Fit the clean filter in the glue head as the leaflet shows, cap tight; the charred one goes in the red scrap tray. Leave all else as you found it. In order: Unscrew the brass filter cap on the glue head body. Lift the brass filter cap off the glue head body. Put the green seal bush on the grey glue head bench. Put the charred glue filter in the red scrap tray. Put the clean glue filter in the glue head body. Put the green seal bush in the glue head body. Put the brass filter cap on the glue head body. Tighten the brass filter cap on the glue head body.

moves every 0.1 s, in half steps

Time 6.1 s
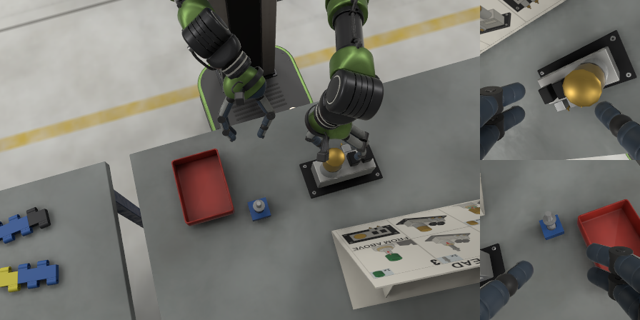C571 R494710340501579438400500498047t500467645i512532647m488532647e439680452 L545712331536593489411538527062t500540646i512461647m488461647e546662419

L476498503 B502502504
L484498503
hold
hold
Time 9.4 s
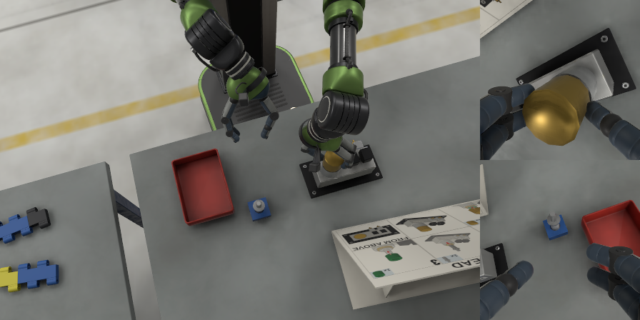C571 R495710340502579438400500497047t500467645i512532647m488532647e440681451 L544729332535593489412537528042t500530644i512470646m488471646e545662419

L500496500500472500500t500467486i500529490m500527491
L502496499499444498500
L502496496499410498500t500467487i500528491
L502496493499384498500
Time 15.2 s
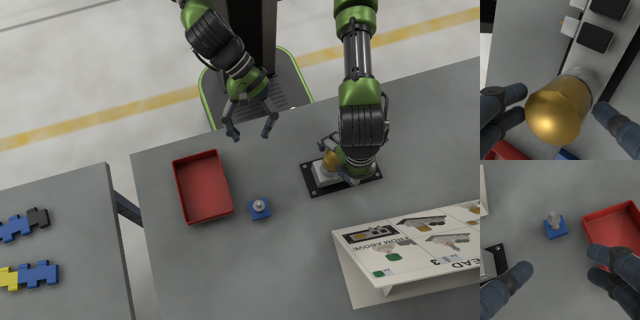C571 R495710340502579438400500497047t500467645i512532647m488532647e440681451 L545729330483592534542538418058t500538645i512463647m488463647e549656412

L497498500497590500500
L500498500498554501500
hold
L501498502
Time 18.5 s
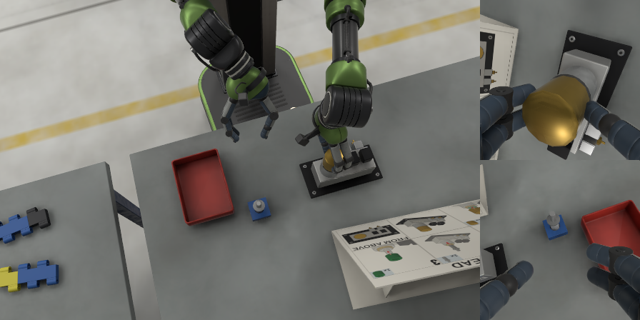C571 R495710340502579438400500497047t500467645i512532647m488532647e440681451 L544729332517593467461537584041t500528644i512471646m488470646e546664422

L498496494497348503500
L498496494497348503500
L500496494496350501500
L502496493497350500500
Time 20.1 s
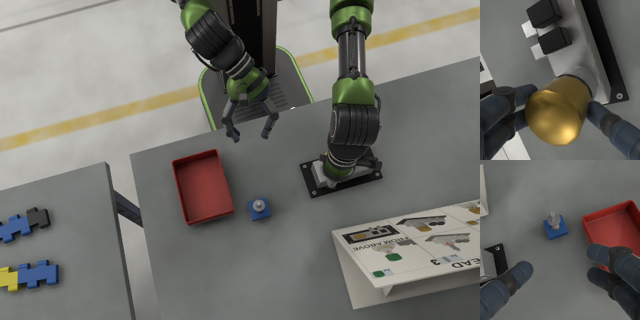C571 R495710340502579438400500497047t500467645i512532647m488532647e440680452 L545728330507593536481537409041t500530645i512473646m488472646e547656412

hold
Lt500482495i500513496m500513496
Lt500499500i500501500m500500501
L500488500t500501500i500498500m500498500
Lt500501500i500497500m500497500
Lt500502499i500497499m500496499
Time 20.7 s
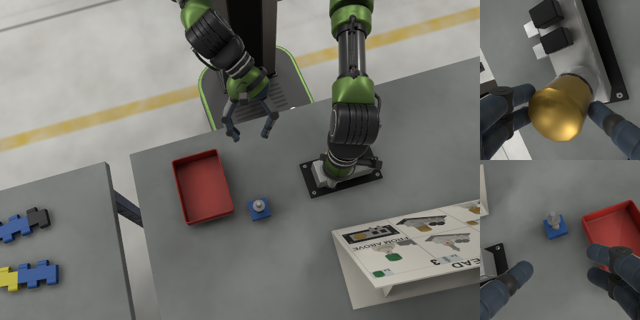C571 R495710340502579438400500497047t500467645i512532647m488532647e440680452 L545727330507593536481537409046t500533645i512470647m488470647e547656412

Lt500505500i500493500m500494500
Lt500506501i500493500m500494500
Lt500503501m500496500
Li500498500
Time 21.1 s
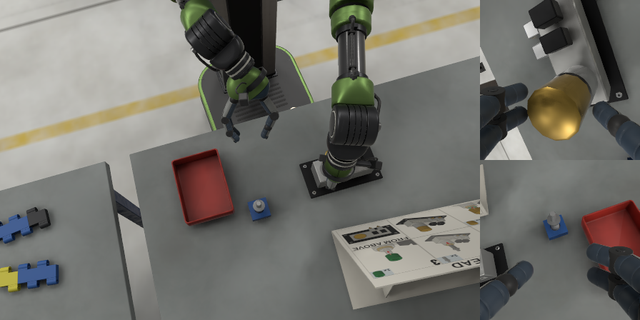C571 R495710340502579438400500497047t500467645i512532647m488532647e440680451 L544727330508593537481538409058t500539646i512463647m488464647e547655411

hold
L500500506500516500500
L498506504500542500500
L497508505500576500500
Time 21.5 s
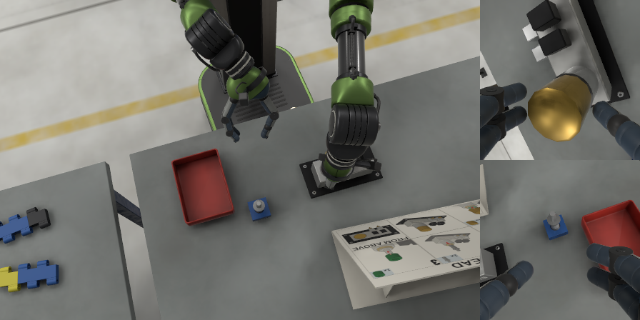C571 R495710340502579438400500497047t500467645i512532647m488532647e440680451 L545727330511593536474538411058t500538646i512463647m488463647e547655411

L495506507500610500500
L494504508498632501500
L494500508498644501500
L495498510500648503500
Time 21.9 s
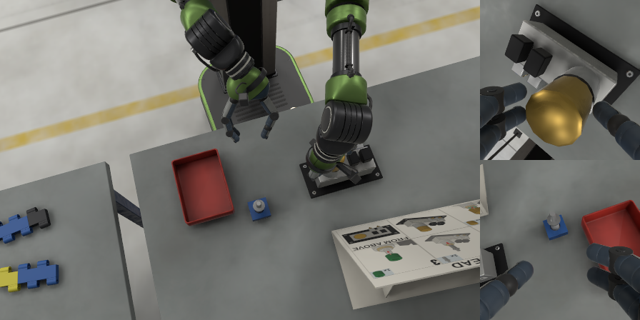C571 R495710340502579438400500497047t500467645i512532647m488532647e440681451 L544729331531593522425538446058t500538646i512463647m488463647e546658414

L495498510501650502500
L498498510501650502500
L501500510500650500500
L502500509500650500500
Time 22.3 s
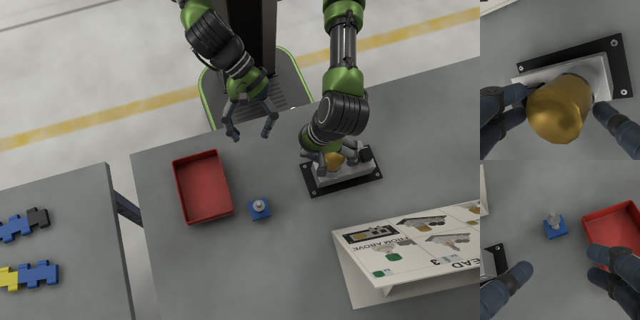C571 R495710340502579438400500497047t500467645i512532647m488532647e440681451 L544728331538593496408538509058t500538646i512463647m488463647e545661418

L504500510501650502500
L505498509501650502500
L505498509501650502500
L507498508501650502500
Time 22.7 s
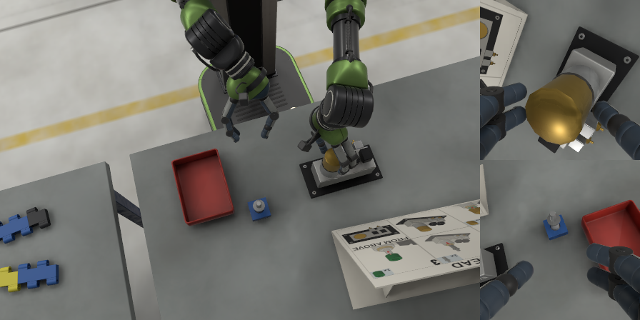C571 R495710340502579438400500497047t500467645i512532647m488532647e440681451 L545729332519592467453538580058t500538646i512463647m488463647e547664422

L507498505502650499500
L507500505502650499500
L507500502502650499500
L507498502502650499500
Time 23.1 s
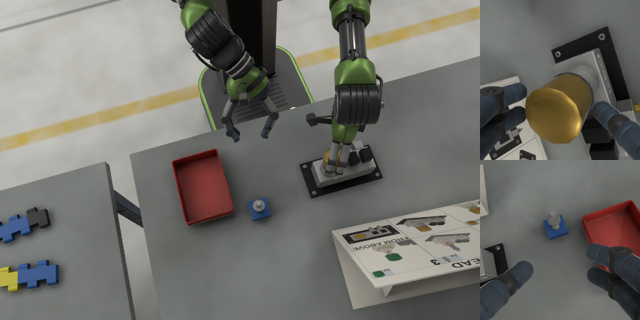C571 R495710340502579438400500497047t500467645i512532647m488532647e440681451 L545729332489592464527538588058t500538646i512463647m488463647e548665423

L507498499502650499500
L506498498502650499500
L506498498502652499500
L503498497499652498500
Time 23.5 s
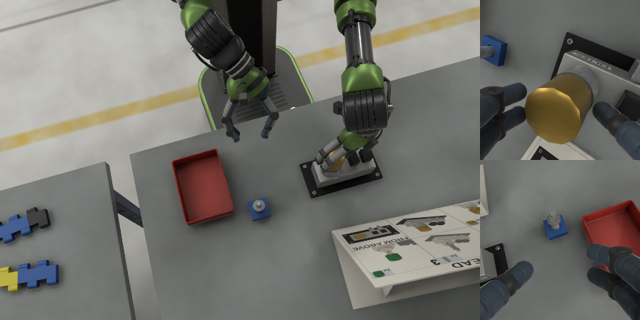C571 R495710340502579438400500497047t500467645i512532647m488532647e440681451 L545729331465593484584538540058t500538646i512463647m488463647e550662419

L502498496499650498500
L502498496499650498500
L499498496499650498500
L499498496499650498500
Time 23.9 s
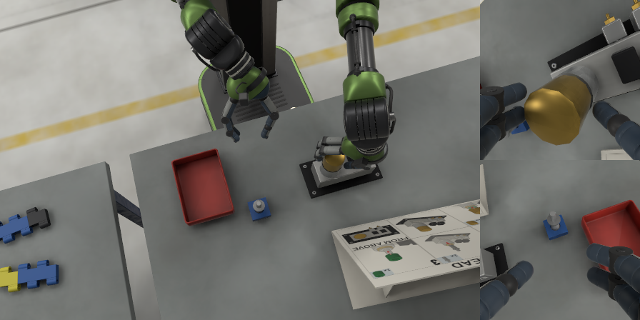C571 R495710340502579438400500497047t500467645i512532647m488532647e440681451 L545729331465592515585538465058t500538646i512463647m488463647e550658415

L496498495497650500500
L496498498497640500500
L496498498497622500500
L497498500497590500500
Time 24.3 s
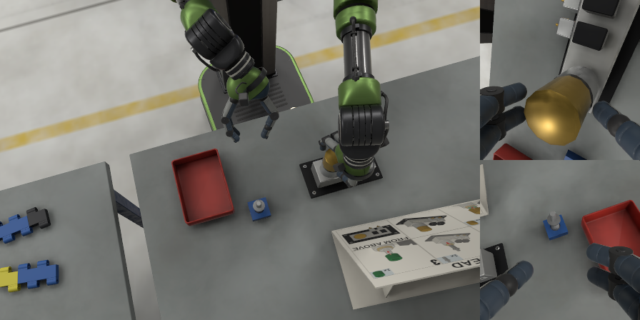C571 R495710340502579438400500497047t500467645i512532647m488532647e440681451 L545729330483592534542538418058t500538646i512463647m488463647e548655411

L500498500499554498500
hold
hold
hold
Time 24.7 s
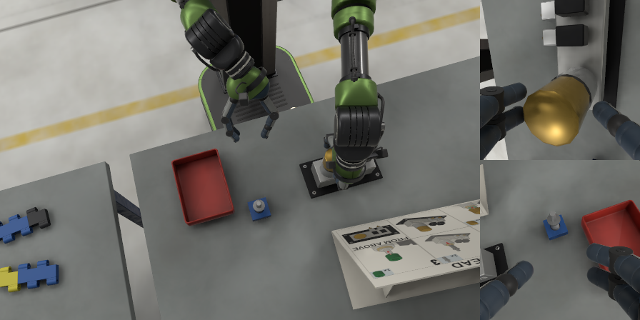C571 R495710340502579438400500497047t500467645i512532647m488532647e440681451 L545729330494593537515538409058t500538646i512463647m488463647e548655411

hold
Lt500496500i500504500m500504500
Lt500488500i500512500m500512500
Lt500488500i500512500m500512500
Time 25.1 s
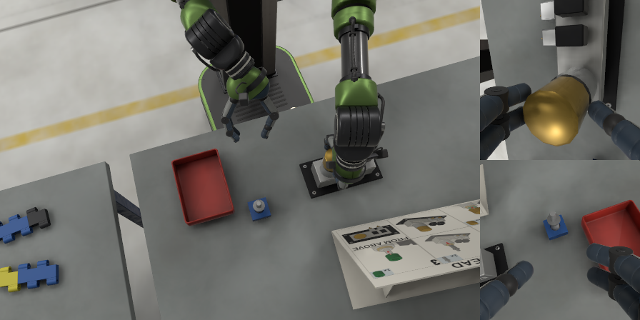C571 R495710340502579438400500497047t500467645i512532647m488532647e440681451 L545729330495593537514538408050t500534646i512466647m488467647e548655411

Lt500497499i500502499m500502499
Lt500486495i500509497m500511497
Lt500473489i500519494m500521493
L500498503500496500500t500467486i500524492m500527491
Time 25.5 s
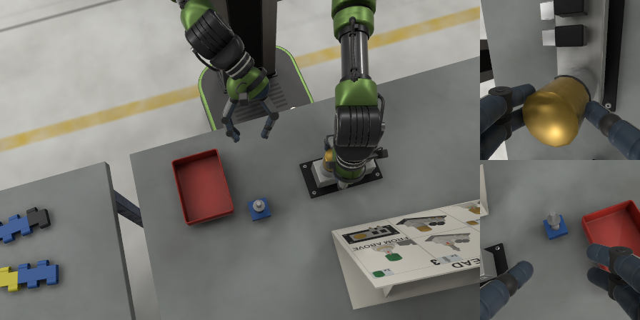C571 R495710340502579438400500497047t500467645i512532647m488532647e440681451 L545729330495593537515537408043t500529644i512470646m488469646e548655411

L501496504500472500500t500469487
L502496506500444500500t500468487i500527492m500530491
L505496506500406500500
L507496508501378502500i500526492
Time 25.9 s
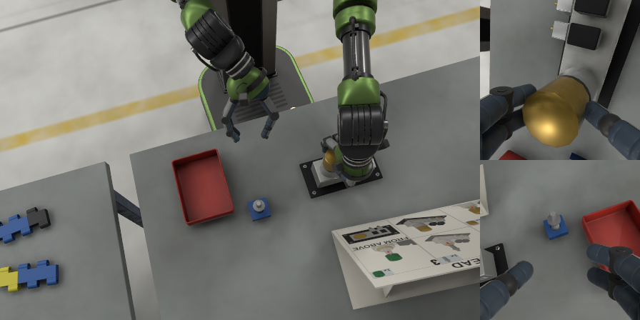C571 R495710340502579438400500497047t500467645i512532647m488532647e440680451 L545729330483593533544537418041t500529644i512471646m488470646e548656412

L507496508501360502500
L505496509500354500500
L504496510500350500500
L502496511500350500500
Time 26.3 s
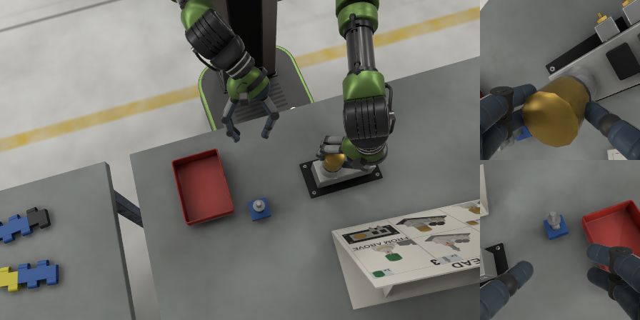C571 R495710340502579438400500497047t500467645i512532647m488532647e440680451 L546729331464593509589537474041t500529644i512471646m488470647e550659416

L501496510503350500500
L498496510503350500500
L498496510501350502500
L497496508501350502500
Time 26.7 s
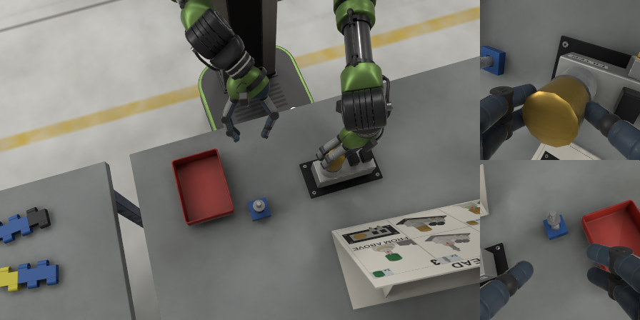C571 R495710340502579438400500497047t500467645i512532647m488532647e440681451 L545729332468593480579537549041t500529644i512471646m488470647e549663420

L495496507501350502500
L494496505501350502500
L493496504501348502500
L494496502500348500500
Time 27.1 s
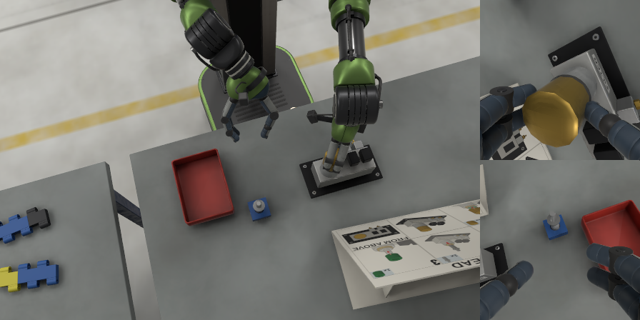C571 R495710340502579438400500497047t500467645i512532647m488532647e440681451 L544729332494593463517537591041t500529644i512471646m488470647e548665423

L494496500498348501500
L494496500498350501500
L496496498498350501500
L497496497498350501500
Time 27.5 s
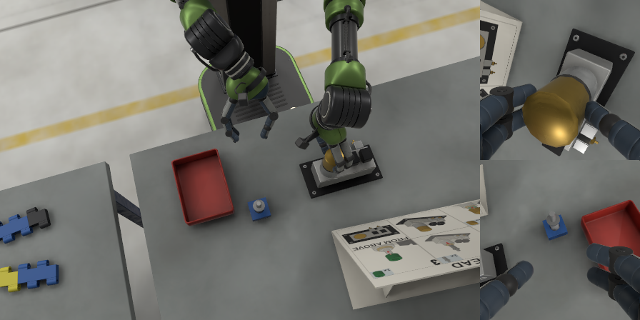C571 R495710340502579438400500497047t500467645i512532647m488532647e440681451 L544729332524593471445538574041t500529644i512471646m488470647e546664422

L499496496498348501500
L499496496497348503500
L500496494496348501500
L502496496497348500500
